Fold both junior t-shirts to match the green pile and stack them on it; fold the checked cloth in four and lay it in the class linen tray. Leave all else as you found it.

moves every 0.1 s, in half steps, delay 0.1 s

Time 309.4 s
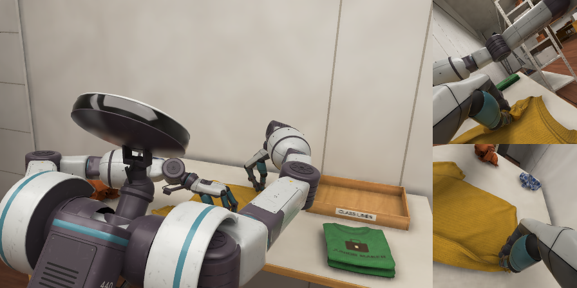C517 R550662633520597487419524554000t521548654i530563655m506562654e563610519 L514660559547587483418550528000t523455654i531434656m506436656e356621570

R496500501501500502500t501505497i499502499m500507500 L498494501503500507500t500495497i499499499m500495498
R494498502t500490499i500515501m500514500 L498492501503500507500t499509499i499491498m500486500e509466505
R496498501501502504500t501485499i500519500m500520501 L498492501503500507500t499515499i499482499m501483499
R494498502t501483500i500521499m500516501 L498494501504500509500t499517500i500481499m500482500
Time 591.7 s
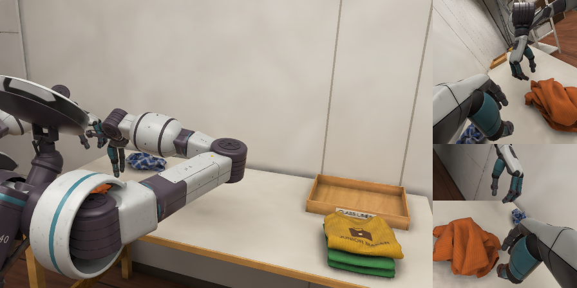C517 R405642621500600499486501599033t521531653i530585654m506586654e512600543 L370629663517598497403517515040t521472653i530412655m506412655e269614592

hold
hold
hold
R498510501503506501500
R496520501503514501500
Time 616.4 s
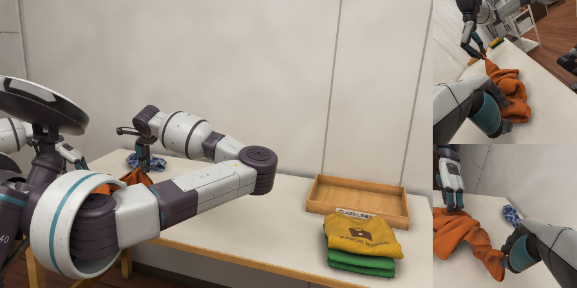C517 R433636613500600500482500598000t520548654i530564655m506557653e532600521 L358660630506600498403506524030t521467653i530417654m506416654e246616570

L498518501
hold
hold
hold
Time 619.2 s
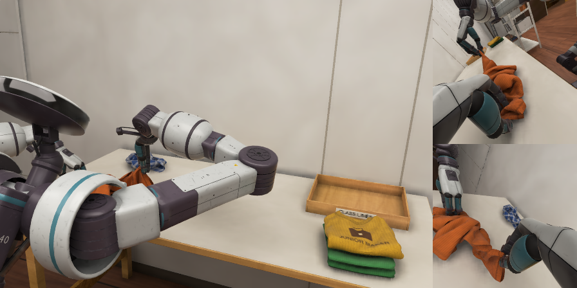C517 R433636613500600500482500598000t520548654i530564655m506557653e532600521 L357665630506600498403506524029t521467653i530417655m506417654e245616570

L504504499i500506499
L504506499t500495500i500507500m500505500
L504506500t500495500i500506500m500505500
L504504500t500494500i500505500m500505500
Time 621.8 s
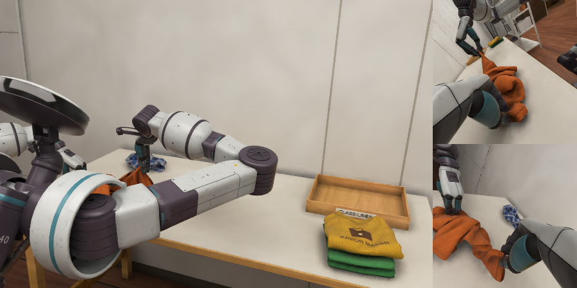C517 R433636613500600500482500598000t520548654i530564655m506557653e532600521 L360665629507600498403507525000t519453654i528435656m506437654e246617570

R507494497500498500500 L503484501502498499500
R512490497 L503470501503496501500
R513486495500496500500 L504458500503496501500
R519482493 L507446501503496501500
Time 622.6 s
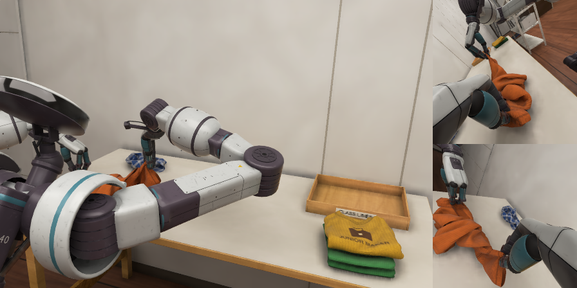C517 R440629611500600500478500597000t520548654i530564655m506557653e535598517 L362647630505600503402504520000t519453654i528435656m506437654e247614572

R527468493500496500500 L517432506503496501500e520484522
R530464494 L520432507505496502500e523488525
R530460494500498500500 L523436508505494502500
R533458495502496499500 L527434508
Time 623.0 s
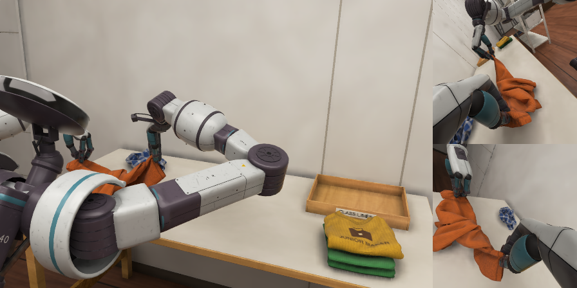C517 R446622610500600500475500597000t520548654i530564655m506557653e538596512 L366632632504600506401503516000t519453654i528435656m506437654e251611576

R531454496504496499500e510478477 L530434510503496501500
R532454498504498499500 L532436511503496501500
R534452499504498499500 L532436511504496500500
R534450499504498499500 L535438512504496500500
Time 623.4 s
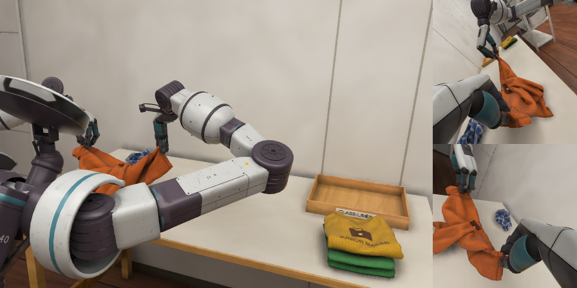C517 R453612609501600503473498596000t520548654i530564655m506557653e540592508 L373617634503600508401502513000t519453654i528435656m506437654e258609583

R534450499504498500500 L538438513503496501500e541474533
R537448500504498500500 L540438514503496501500
R537448500504498499500 L540438514505496502500
R537450500504496499500 L539440512505496502500
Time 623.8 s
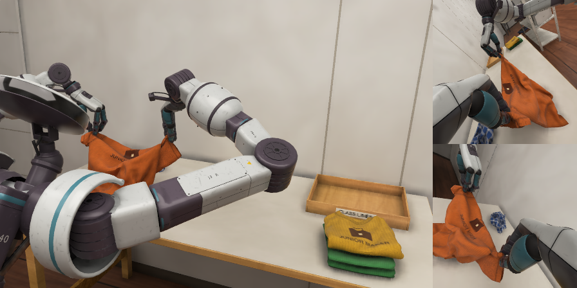C517 R461600610501600506471495596000t520548654i530564655m506557653e541589504 L381604637502599510401501510000t519453654i528435656m506437654e267604591

R538450502504496499500e505484485 L539440512504496500500
R538452502506498498500e504482483 L539440512504496499500e526484516
R538450502e504486488 L538440513504496500500e549468526
R539452501504498499500e503488486 L538440515504498500500e550464523
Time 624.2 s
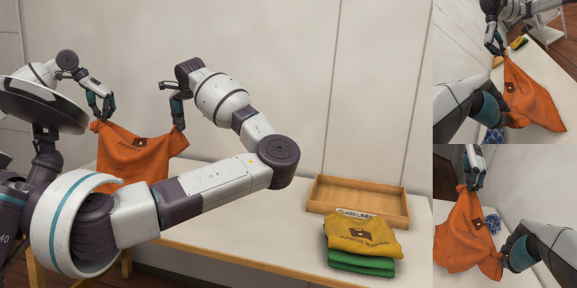C517 R469590610503600509469492595000t520548654i530564655m506557653e542586501 L389591640502599513400501507000t519453654i528435656m506437654e278598598

R542452503504498499500 L542440513504498500500e552464522
R542456503504498499500 L540444514506496500500e549464519
R543454504506498498500 L540442514506496500500
R543452504506498498500 L540440514
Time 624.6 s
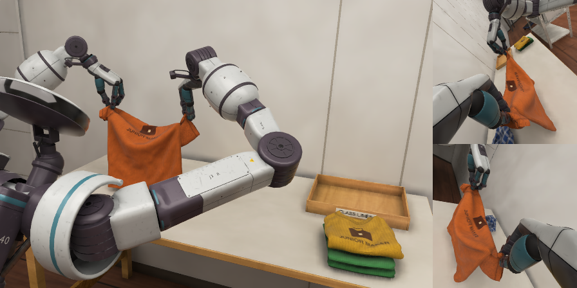C517 R478579611503599512467490594000t520548654i530564655m506557653e543583498 L398578644501599516400500505000t519453654i528435656m506437654e289591603

R545454504503498497500 L542444513504498500500
R546456507503498497500 L545444514506496500500
R546456507506498498500e499486496 L545446514506496500500
R546454507506498498500e498482494 L545446514506498500500
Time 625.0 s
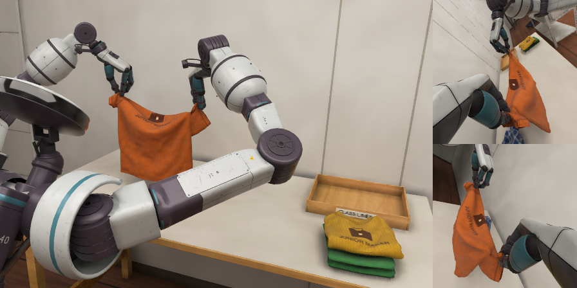C517 R488569613505599515466487593000t520548654i530564655m506557653e542581498 L408565647500598519400500503000t519453654i528435656m506437654e301582606

R548454507505498496500 L545446514508498499500
R546458507503498497500 L545450514506498500500
R542460509504498499500 L540454514506498500500
R538468508504498499500 L535462512506498500500
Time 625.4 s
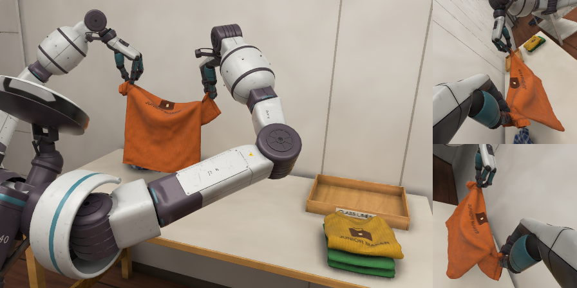C517 R498559615506598518464485592000t520548654i530564655m506557653e541577497 L417554651500597523400500502000t519453654i528435656m506437654e313574607

R533472506 L528466510
R523478504503500497500 L522474506504498499500e525476497
R516484502 L515484505e514484497
R507492501 L505492502e506490498
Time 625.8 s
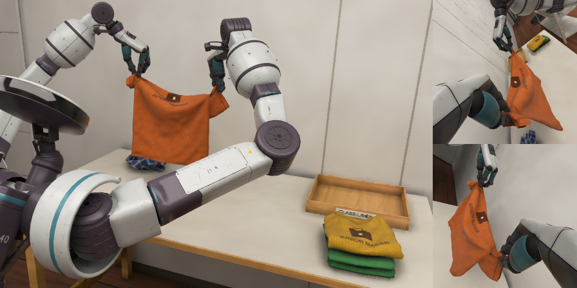C517 R505554616507598520463484591000t520548654i530564655m506557653e540575498 L423547653500597525400500500000t519453654i528435656m506437654e322568607

L503498501
hold
L500500500
hold
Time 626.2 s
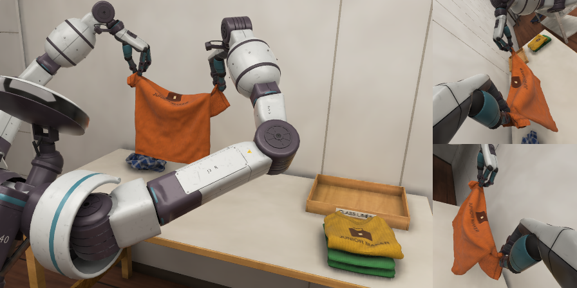C517 R506554616507598521463484591000t520548654i530564655m506557653e540575499 L424547653500597526400500500000t519453654i528435656m506437654e322567606

hold
hold
hold
hold
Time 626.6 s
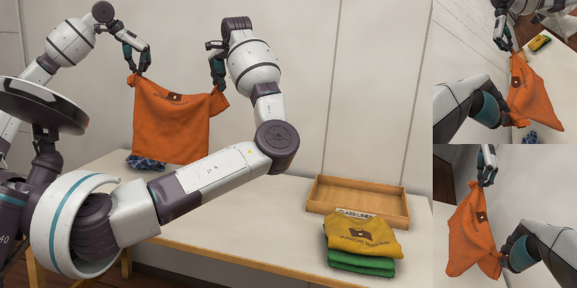C517 R506554616507598521463483591000t520548654i530564655m506557653e540575499 L424547653501597526400501500000t519453654i528435656m506437654e322567606

hold
hold
hold
hold
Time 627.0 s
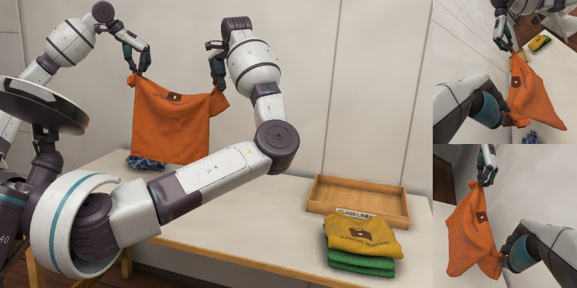C517 R506554616507598521463483591000t520548654i530564655m506557653e540575499 L424547653501597526400501500000t519453654i528435656m506437654e322567606

hold
hold
hold
hold
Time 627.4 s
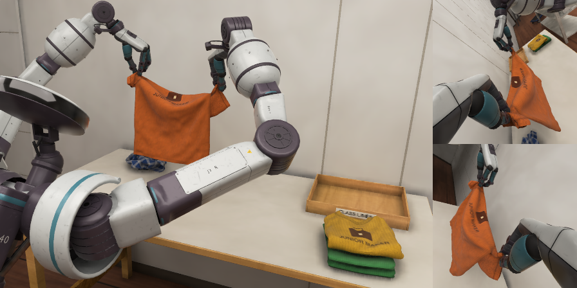C517 R506554616507598521463483591000t520548654i530564655m506557653e540575499 L424547653501597526400501500000t519453654i528435656m506437654e322567606

hold
hold
hold
hold
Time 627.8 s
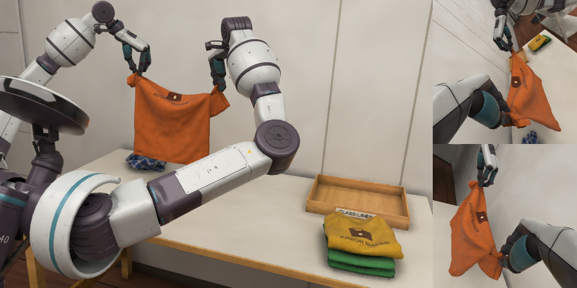C517 R506554616507598521463483591000t520548654i530564655m506557653e540575499 L424547653501597526400501500000t519453654i528435656m506437654e322567606

hold
hold
hold
hold
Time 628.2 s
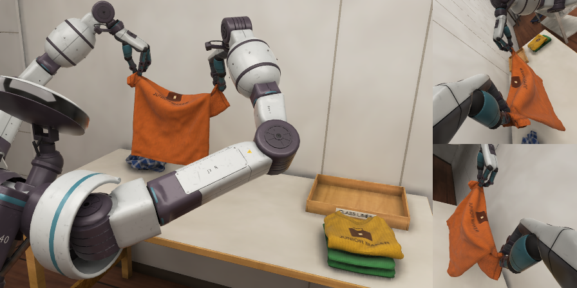C517 R506554616507598521463483591000t520548654i530564655m506557653e540575499 L424547653501597526400501500000t519453654i528435656m506437654e322567606

hold
hold
hold
hold
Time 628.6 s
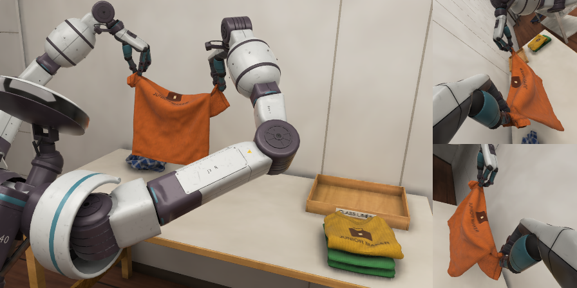C517 R506554616507598521463483591000t520548654i530564655m506557653e540575499 L424547653501597526400501500000t519453654i528435656m506437654e322567606

hold
hold
hold
hold
hold
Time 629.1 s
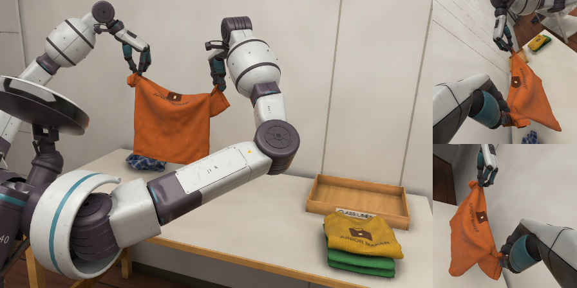C517 R506554616507598521463483591000t520548654i530564655m506557653e540575499 L424547653501597526400501500000t519453654i528435656m506437654e322567606

hold
hold
hold
hold
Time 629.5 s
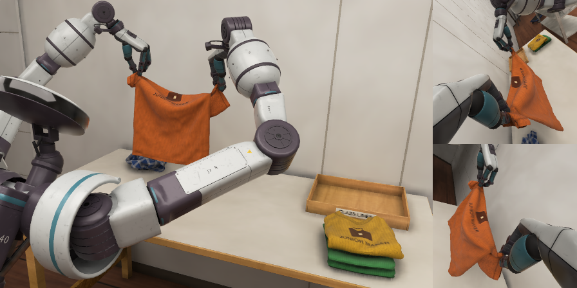C517 R506554616507598521463483591000t520548654i530564655m506557653e540575499 L424547653501597526400501500000t519453654i528435656m506437654e322567606

hold
hold
hold
hold
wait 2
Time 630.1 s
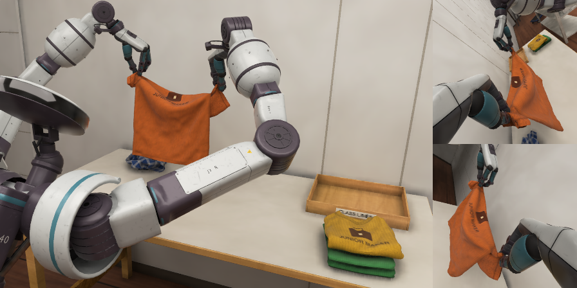C517 R506554616507598521463483591000t520548654i530564655m506557653e540575499 L424547653501597526400501500000t519453654i528435656m506437654e322567606

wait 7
R502500499 L498500501
R506500498 L496500501
R507500497 L493500503
R507498497 L493500503
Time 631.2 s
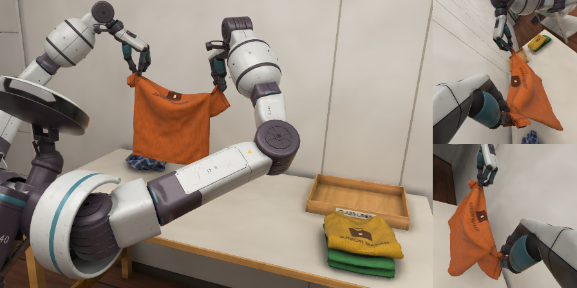C517 R506554616507598521463483591000t520548654i530564655m506557653e540575498 L423547653501597526400501500000t519453654i528435656m506437654e322567606

R507498497 L491500504
R509500494 L491498504
R509500494 L491498504
R509500496 L493500503
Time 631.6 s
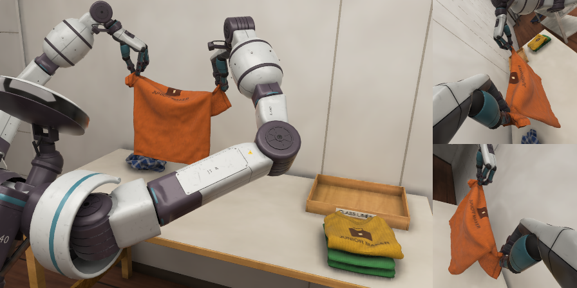C517 R508554615507598521463483591000t520548654i530564655m506557653e541575498 L421547654501597526400501500000t519453654i528435656m506437654e321567606

R507500497 L493500505
R507500497e503498490 L493500505
R507500497e503496490 L491500504
R509500494 L490498502
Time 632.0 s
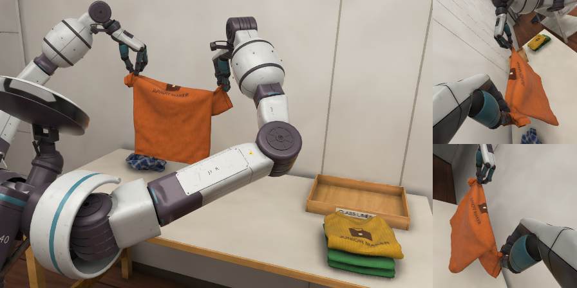C517 R510554615507598521463484591000t520548654i530564655m506557653e541575497 L420547655501597526400501500000t519453654i528435656m506437654e320567606

R507500495 L493498503
R507500497 L493500505
R507500497 L493500505
R507500497 L493500503
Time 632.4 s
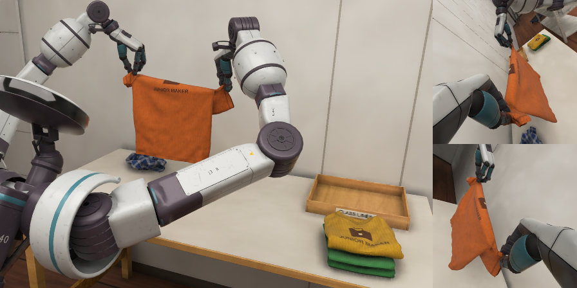C517 R511554614507598521463483591000t520548654i530564655m506557653e542575495 L418547656501597526400501500000t519453654i528435656m506437654e319567606

R505498496 L492500501
R503498497
R502500499
hold
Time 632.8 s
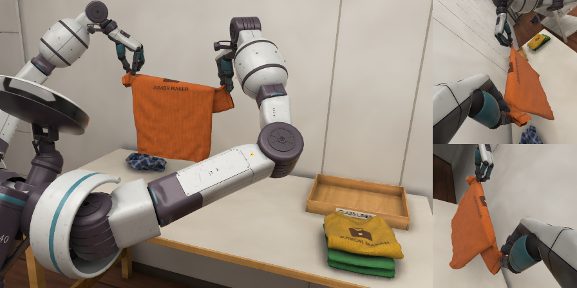C517 R512553613507598521463483591000t520548654i530564655m506557653e542576495 L417547656501597526400501500000t519453654i528435656m506437654e318568606

hold
hold
hold
hold
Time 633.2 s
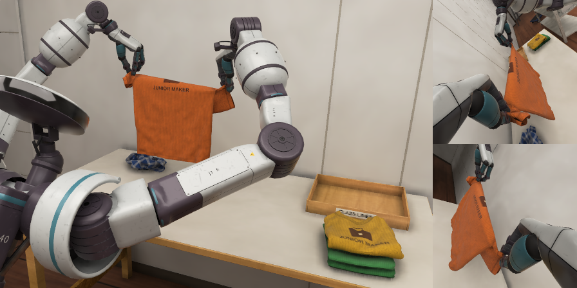C517 R513554613507598521463483591000t520548654i530564655m506557653e542576495 L417547656501597526400501500000t519453654i528435656m506437654e318568606

hold
hold
hold
hold
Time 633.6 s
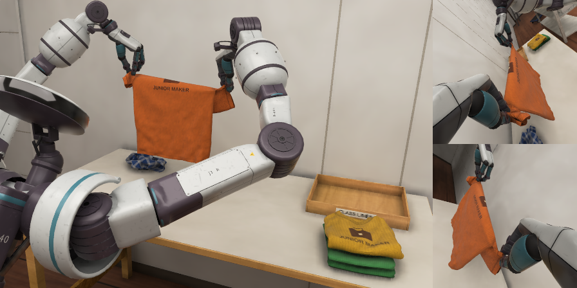C517 R513554613507598521463483591000t520548654i530564655m506557653e542576495 L417547656501597526400501500000t519453654i528435656m506437654e318568606

hold
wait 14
R506500504501498502500 L506500504
R514500507 L512502508
R520500511 L520506511
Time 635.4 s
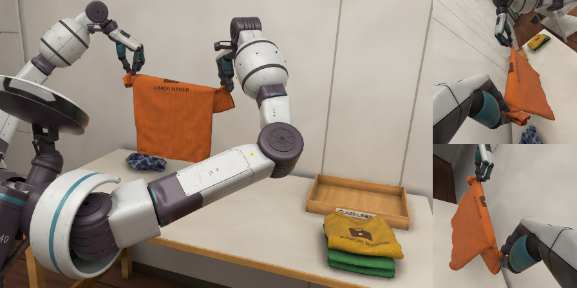C517 R513553614507598521462483591000t520548654i530564655m506557653e542576495 L417547656501597526400501500000t519453654i528435656m506437654e319568606

R525502514500498500500 L523506514
R528502517 L526506517501500497500
R532502520500498500500 L530508520
R535502523500498500500 L536510524500500496500
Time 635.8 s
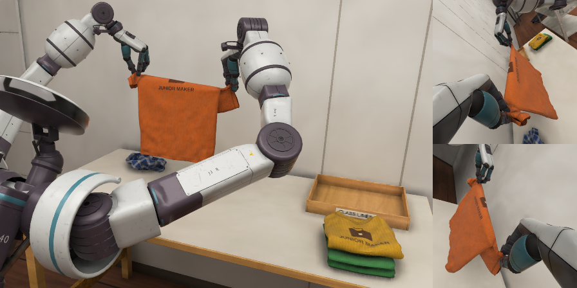C517 R518554616506598521461483591000t520548654i530564655m506557653e541576497 L422548659501597526400501500000t519453654i528435656m506437654e323568607

R541502527500498500500 L539512527500500496500e529500503
R545504531501498502500 L542514530500500496500e534500504
R548506533503498501500 L544514534500500496500e538500502
R548506534 L545518538502500495500
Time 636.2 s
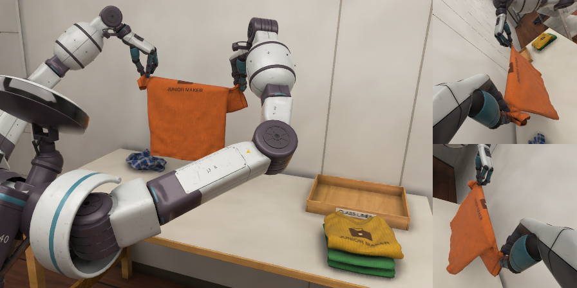C517 R526554622505598521460483590000t520548654i530564655m506557653e539576502 L430550665504597525400504500000t519453654i528435656m506437654e330568608

R546506540502498499500e480490532 L544520540502500495500
R543506543503498501500e479488532 L541520544501500493500
R539508544504498500500e478492537 L538520545
R536510546e474494538 L534518547502498495500
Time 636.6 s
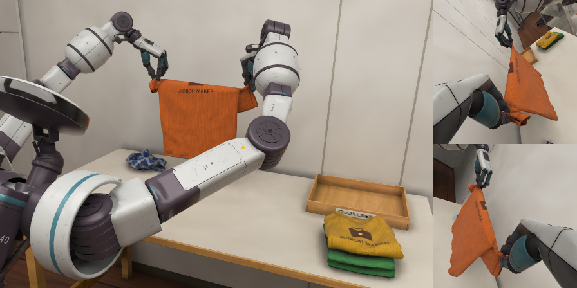C517 R537556631503597522459481589000t520548654i530564655m506557653e535574509 L440555674508596525400508501000t519453654i528435656m506437654e340569608

R532512547504500500500e473490539 L532520547501498493500
R528512553506500500500 L528522553503498492500
R527512556508500499500 L526522559506500493500
R527516562512502497500 L527522562510498492500
